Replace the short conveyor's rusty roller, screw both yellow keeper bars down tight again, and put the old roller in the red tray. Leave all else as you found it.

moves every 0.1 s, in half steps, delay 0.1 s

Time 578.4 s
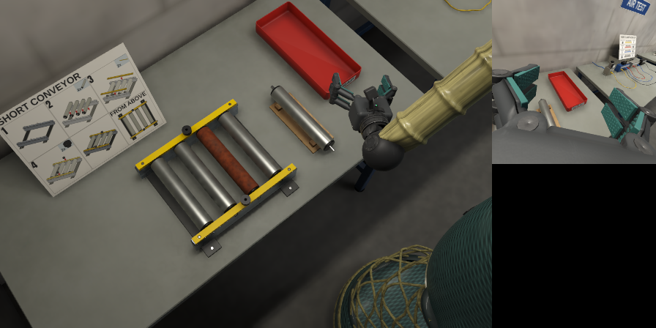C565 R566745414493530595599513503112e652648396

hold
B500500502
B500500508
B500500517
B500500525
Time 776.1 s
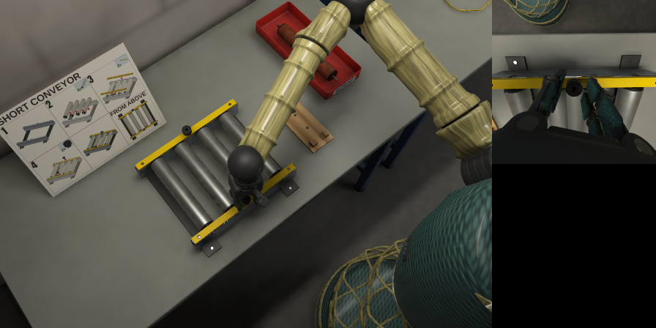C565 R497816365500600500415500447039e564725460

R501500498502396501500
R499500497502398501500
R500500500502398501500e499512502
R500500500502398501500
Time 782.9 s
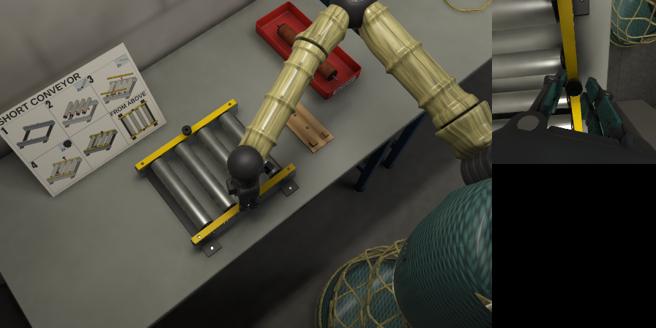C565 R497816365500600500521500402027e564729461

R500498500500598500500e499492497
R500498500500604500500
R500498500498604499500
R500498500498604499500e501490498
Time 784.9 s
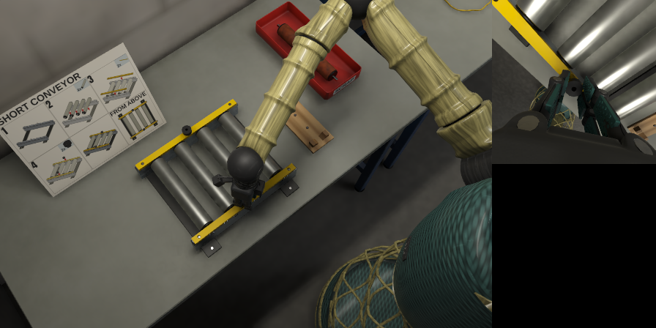C565 R497817365500600500550500586026e563714456

R500498500500602500500e500484493
R501498498500604500500
R501498498500604500500
R501498498500602500500e498480489
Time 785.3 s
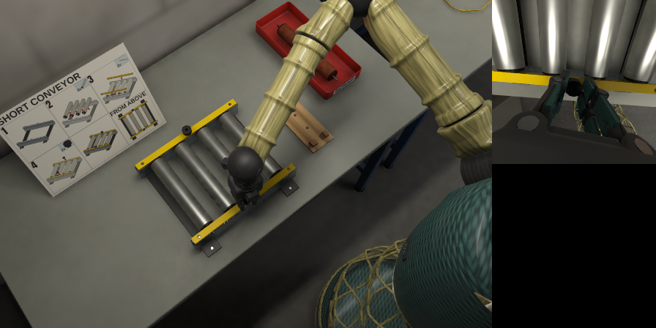C565 R497817365500600500596500527026e563710453

R501498498500602500500
R500498500500576500500
R500498500500534500500
hold
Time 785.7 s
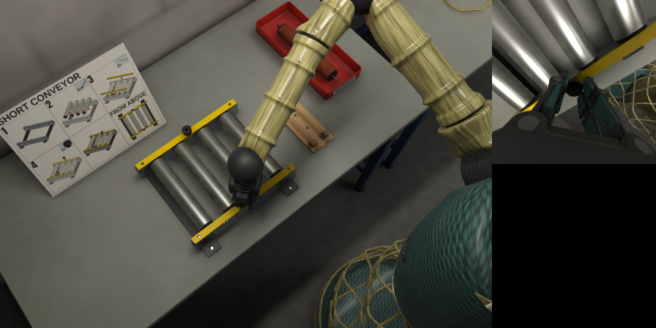C565 R497817365500600500596500474026e563707452

hold
R501498498500458500513
R501498498500414500500e503524514
R500500500500398500500
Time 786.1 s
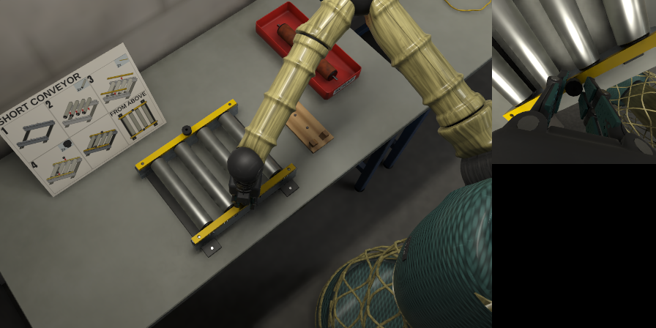C565 R497816365500600500600500504039e563709453

R499502502500396500500
R498500499502398501500
R501500498502398501500
R501500498500398500500e502522511
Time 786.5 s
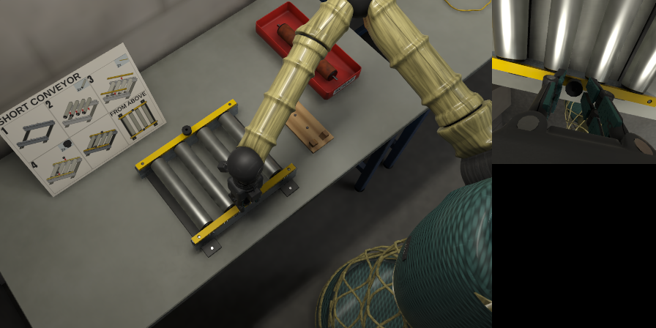C565 R497817365500600500568500573039e563713455

R500500500500396500500
R500500500500398500500
R500500500502398501500
R500498500502398501500e502520508
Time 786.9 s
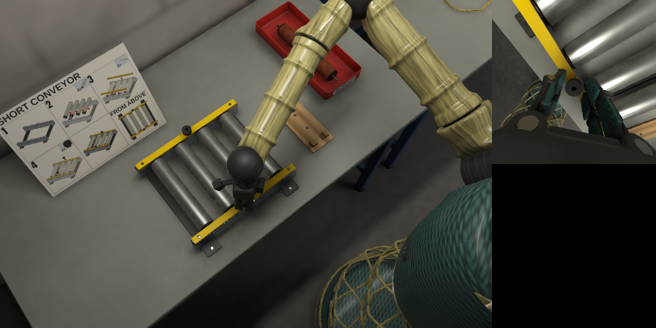C565 R497817365500600500496500600039e563717457

R501500498500398500500
R500502500500398500500
R498500499500398500500
R499498497500398500500
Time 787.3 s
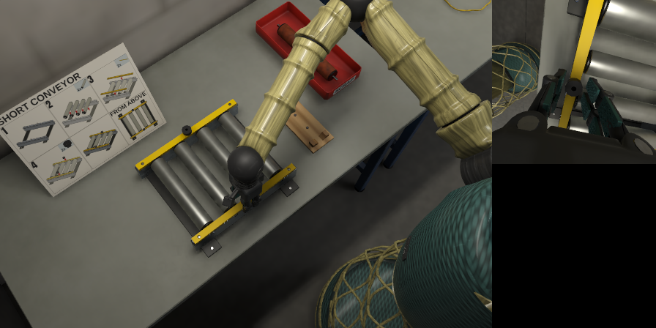C565 R497817365500600500427500569039e564720458

R501500498502398501500e502518508
R502500501502398501500
R500500500500396500500
R498500499500396500500
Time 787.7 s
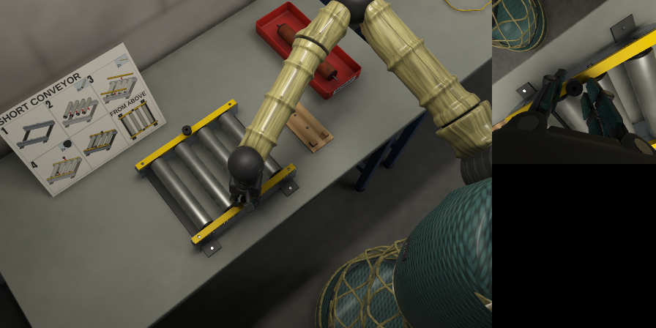C565 R497817365500600500400500498039e564723459

R500500500500398500500
R500500500502398501500e501516506
R500500500502396501500
R501500498500398500500
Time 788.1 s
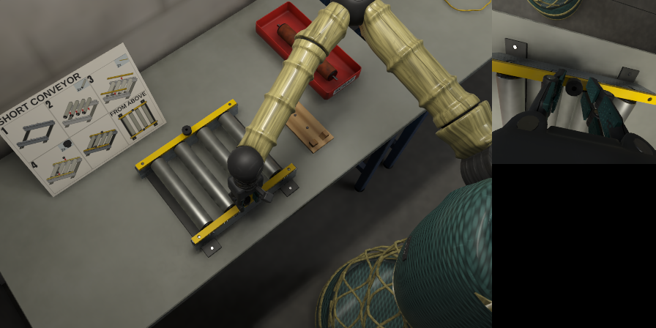C565 R497817365500600500431500428039e564726460

R501498498500398500500
R500500500502398501500e499512502
R500500500502398501500
R500500500502396501500
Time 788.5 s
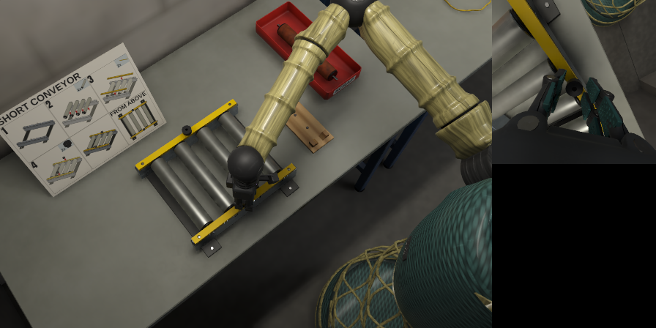C565 R497817365500600500501500400039e564728461

R501500498500436500461
R501500498500518500500e498504499
R498500499500580500500
R500500500500602500500
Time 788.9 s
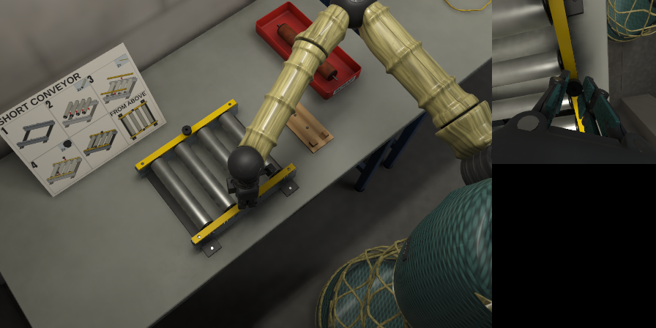C565 R497817365500600500500500400025e564728461

R500500500498604499500
R500500500498604499500e499494497
R500500500500604500500
R500500500500602500500
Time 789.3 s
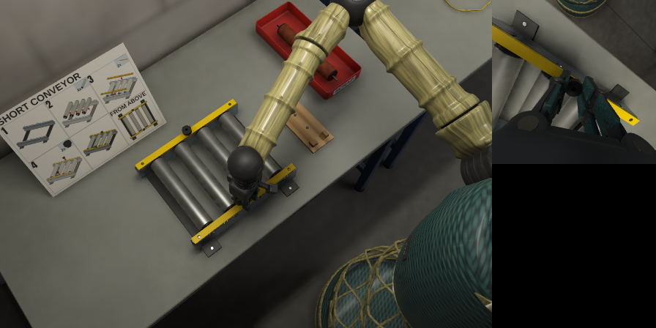C565 R497817365500600500430500429025e564726460

R500500500498604499500e501492498
R500500500498602499500
R500500500498602499500
R500500500500602500500e499492497
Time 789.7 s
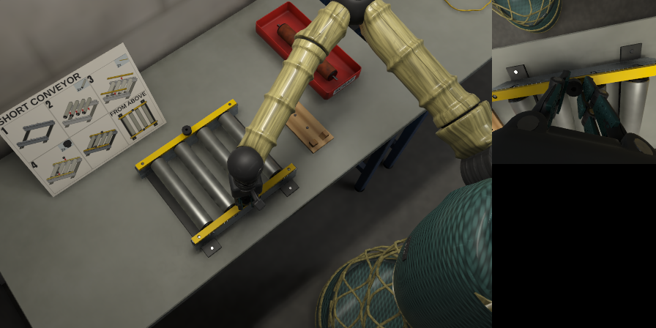C565 R497817365500600500400500499024e564723459

R500500500500604500500
R500500500498602499500
R500500500498604499500
R500500500498602499500e501490498
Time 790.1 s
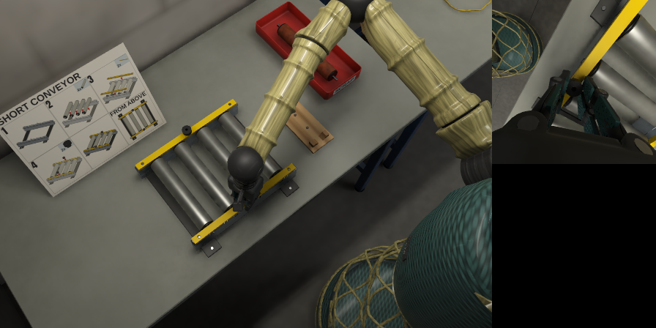C565 R497817365500600500428500570024e564720458

R500500500498602499500
R500500500498604499500
R500500500498602499500e499488494
R500500500498602499500
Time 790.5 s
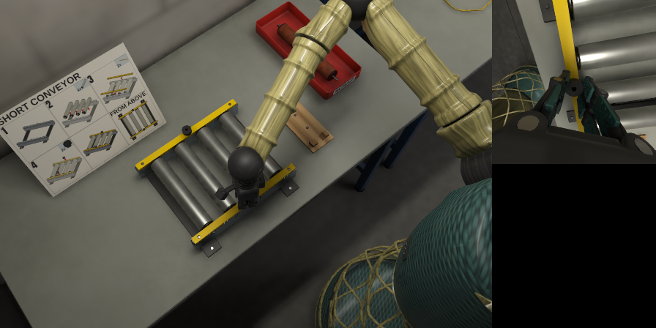C565 R497817365500600500497500600024e563717457

R500500500498604499500
R500500500498602499500e501488496
R501500498498604499500
R501500498498604499500
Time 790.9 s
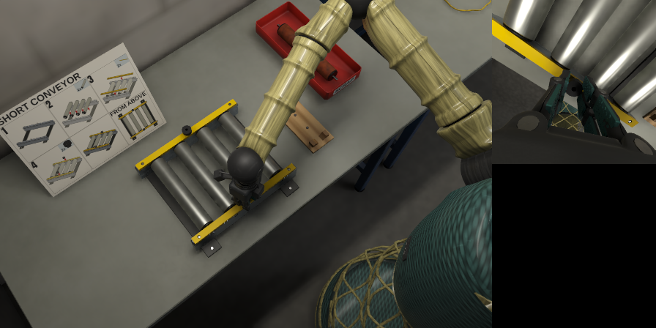C565 R497817365500600500568500573024e563714455

R501500498497602501500e500484493
R501500498499602502500
R501500498500604500500e500484493
R501500498498600499500
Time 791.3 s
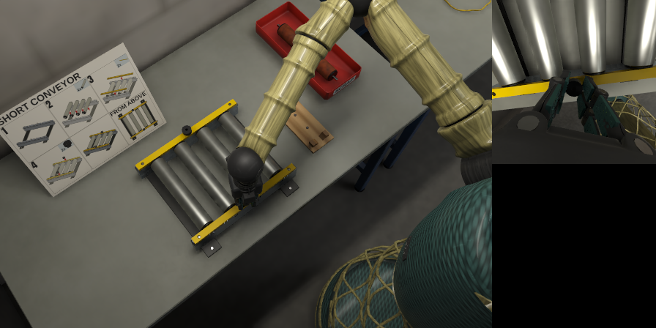C565 R497817365500600500600500504024e563710453

R499500497498568499500
R499500497500526500500
hold
hold
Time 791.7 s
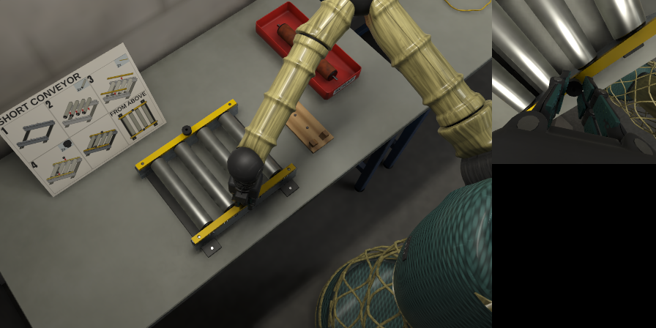C565 R497817365500600500596500473024e563708452

R501500498500456500514
R501500498500412500500
R500500500500398500500
R499498502502396501500e501524513
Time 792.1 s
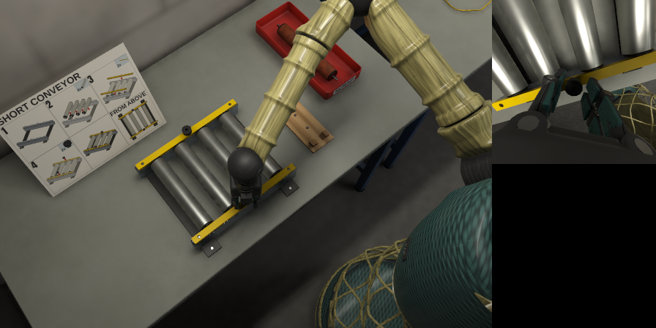C565 R497817365500600500597500524039e563711454

R498500499502398501500
R501500498500398500500
R500500500500398500500
R500500500500396500500e502520508
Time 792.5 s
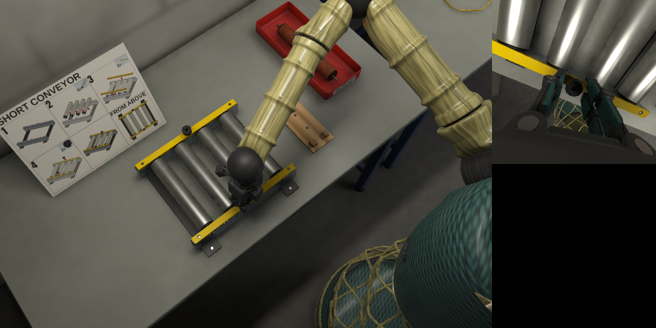C565 R497817365500600500552500585039e563715456

R500500500500398500500
R500500500502398501500
R499498497501398503500e502518508
R501500498500398500500
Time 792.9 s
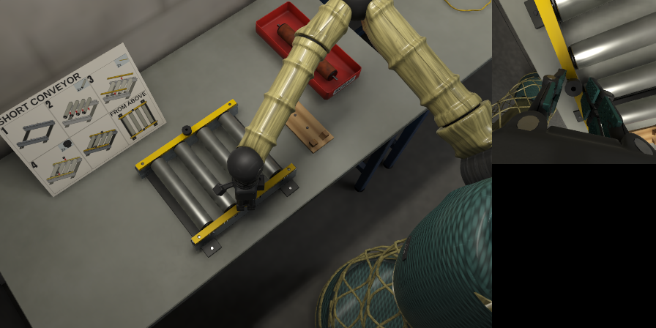C565 R497817365500600500477500597039e563719457

R500502500500398500500
R498500499500398500500
R500498500502396501500e501516506
R500500500502396501500
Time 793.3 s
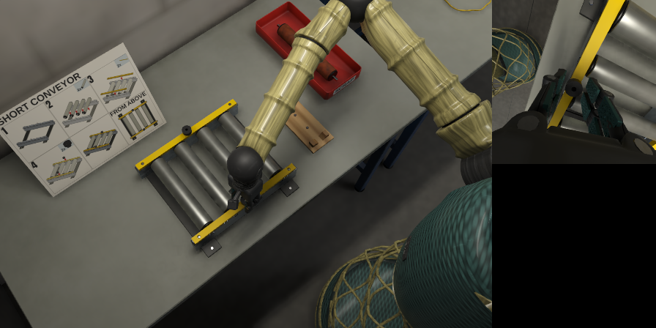C565 R497817365500600500415500553039e564722459

R500502500500398500500
R500500500500400500500
R501498498502398501500e503514507
R501498498502396501500
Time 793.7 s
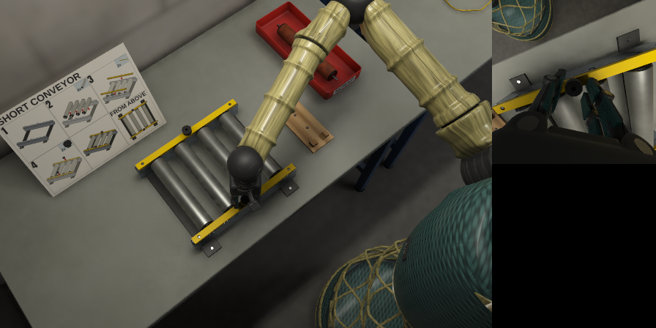C565 R497817365500600500402500479039e564724460

R500500500500396500500
R500500500500398500500
R500500500502398501500e499514502
R500500500502396501500
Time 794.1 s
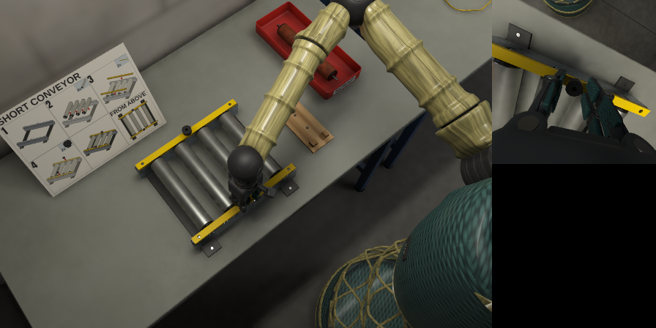C565 R497817365500600500446500416039e564727460

R500500500502398501500
R499500497500398500500
R499500497500398500500e497514501
R501500498502438501461
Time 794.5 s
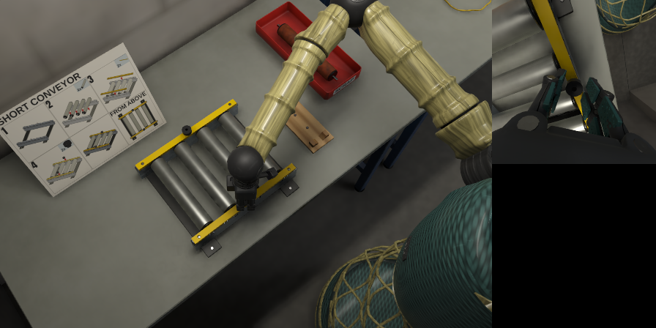C565 R497817365500600500521500402039e564729461

R502500501500518500500
R500500500500580500500
R500500500501602498500e498492496
R500500500500604500500
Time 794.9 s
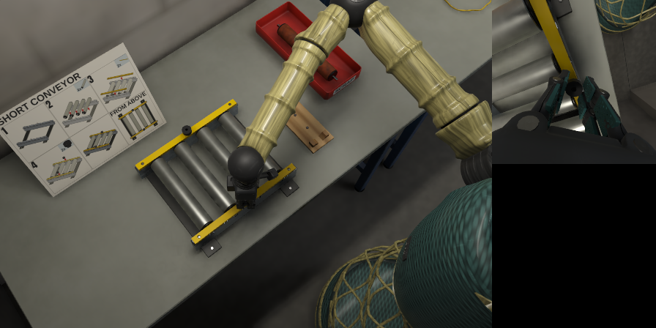C565 R497817365500600500481500402027e564728461

R500500500500604500500
R500500500498602499500e499492497
R500500500498602499500
R500500500498604499500
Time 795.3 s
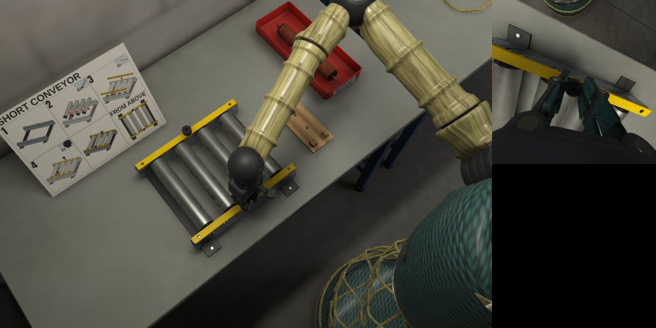C565 R497817365500600500417500444027e564726460

R500500500498604499500e499492497
R500500500498604499500
R500500500498602499500e501492498
R500500500500602500500
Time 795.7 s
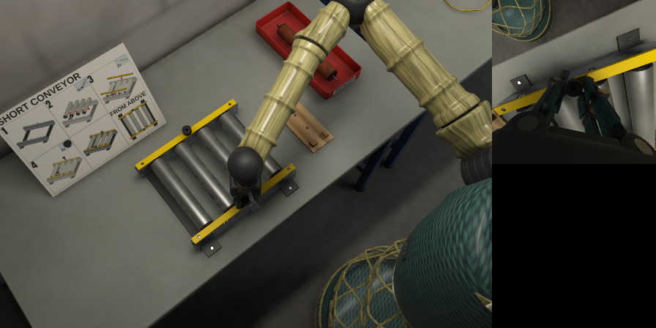C565 R497817365500600500402500518027e563723459

R500500500500604500500e501490498
R500500500498604499500
R500500500498604499500
R500500500498602499500
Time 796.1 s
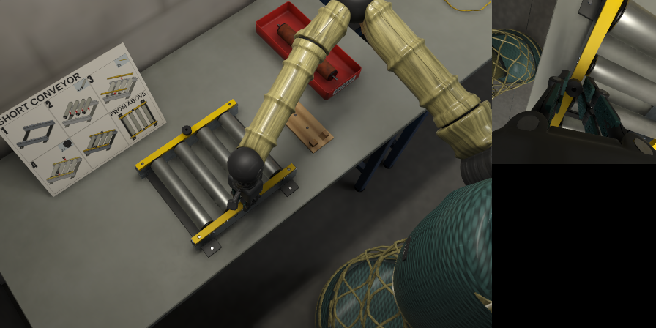C565 R497817365500600500443500582027e563720458

R500500500498602499500e501490498
R500500500498602499500
R500500500498604499500
R501500498498604499500e501486496
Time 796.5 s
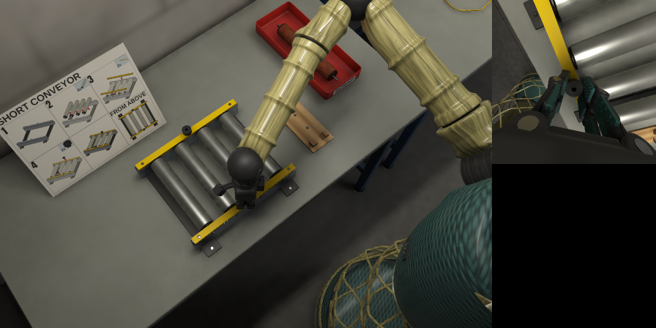C565 R497817365500600501518499598027e563717456

R501500498497590501500
R501500498497570501500
R501500498497560501500
R501500498497560501500e503494499
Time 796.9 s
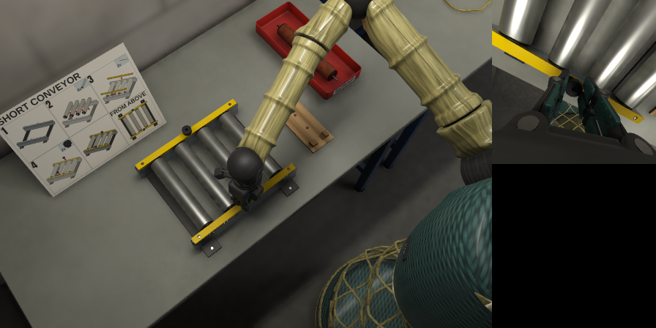C565 R497817365500600501568499573027e563714455

R501500498497560501500
R501498498497560501500e501496498
R501498498500560500500
R501500498500562500500
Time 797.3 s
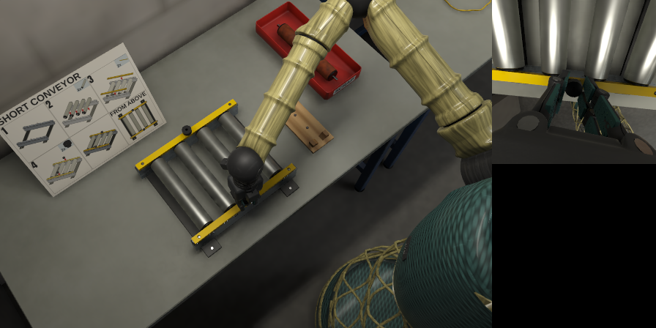C565 R497817366500600500593500537027e563712455

R501500496500550500500
R498498499500532500500
R500498500500522500500
R500498500500520500500
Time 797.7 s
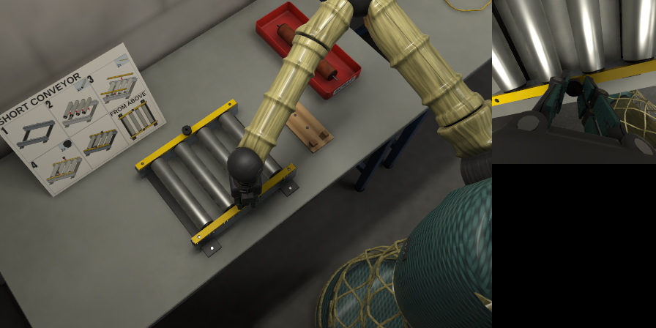C565 R497817365500600500599500510025e563710453

R501498498500522500500e500502500
R501498498500522500500
R500498500499534502500
R501500498500550500500
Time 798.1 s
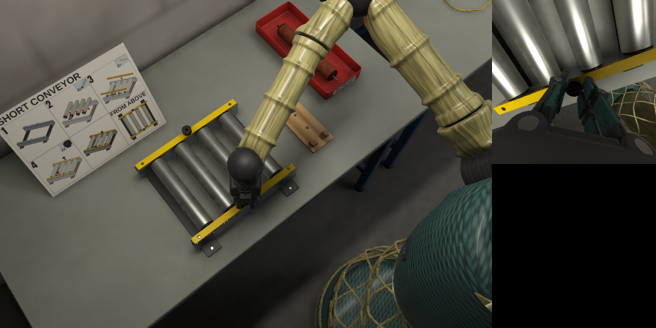C565 R497817365500600500600500493025e563710453

R499500497500542500500
R498500499500522500500
R500500500500500500500
hold
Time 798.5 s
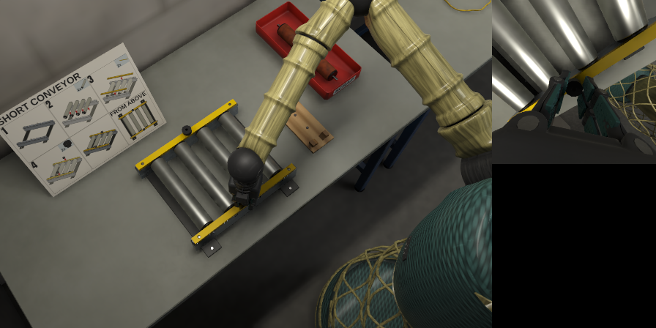C565 R497817365500600500597500477025e563708452

hold
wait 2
R500498500500498500520
hold
hold
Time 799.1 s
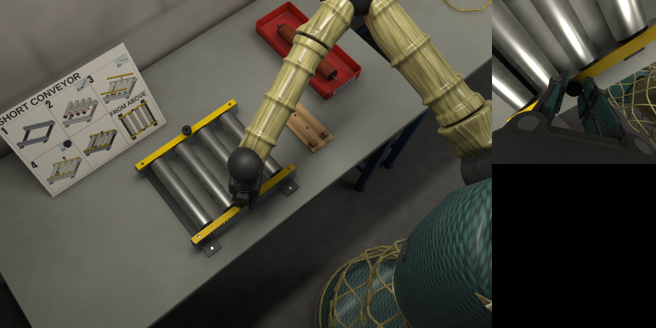C565 R497817365500600500598500478040e563708453

R501498498
hold
hold
hold
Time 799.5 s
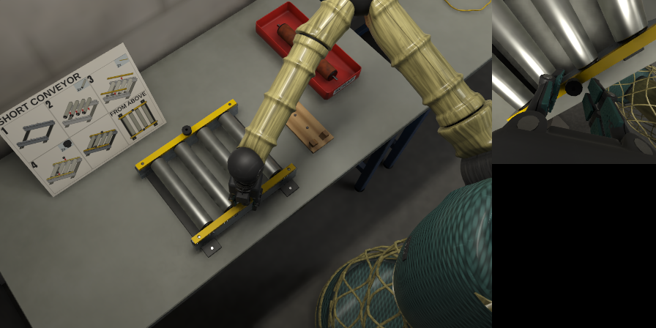C565 R497817365500600500598500479045e563708453

hold
R498490499
R498476499
R501452498501500503500
R503434499500500507540
R500422500501500520540
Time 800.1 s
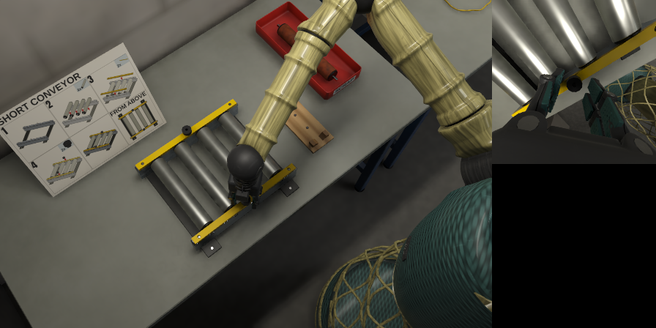C565 R497810365498600501598502479046e567703453

R498420499502500533540e554458517
R498432499501500537540
R498452499501500537527
R497470501500500529500e531512526
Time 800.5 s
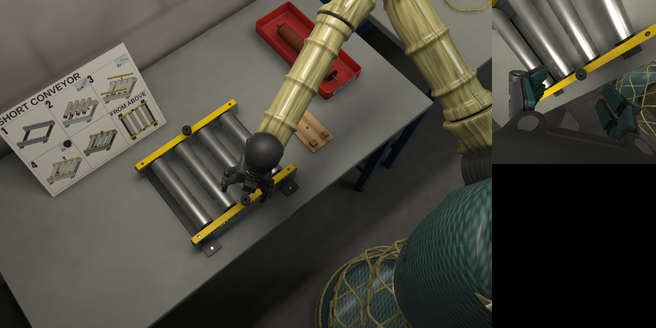C565 R497794365475597501594525479107e578695457

R498482499500500517500e515544535
R498494503502500508500e504536522
R497498501501500503500
hold
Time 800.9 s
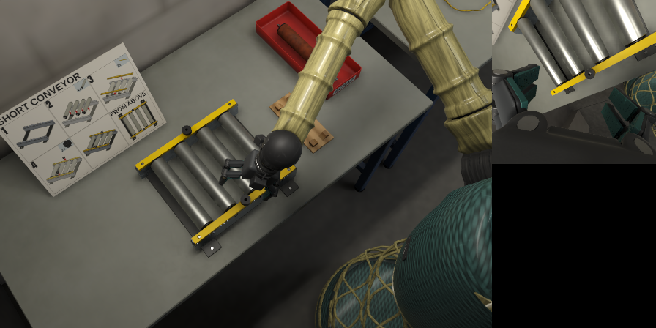C565 R496791366463593501591536479112e580701461

hold
R500502500
hold
hold
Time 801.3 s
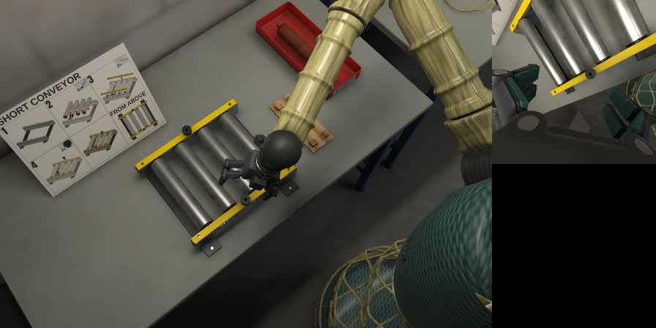C565 R496791365463593501591536479112e579701461

hold
hold
hold
hold
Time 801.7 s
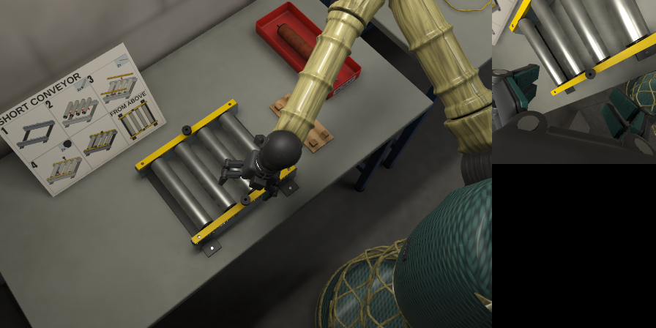C565 R496791365463593501591536479112e579701461

hold
hold
hold
hold
